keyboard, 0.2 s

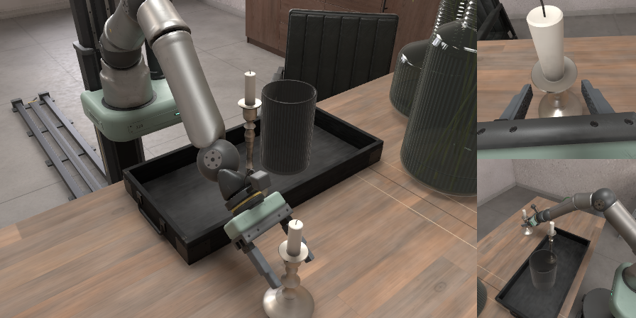R 83 554 471, 55 57 -61, -74 0 -67, 72. Camera 648, -1 57 82, 100 1 0

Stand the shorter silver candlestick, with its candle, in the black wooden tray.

> d4 f5 s5
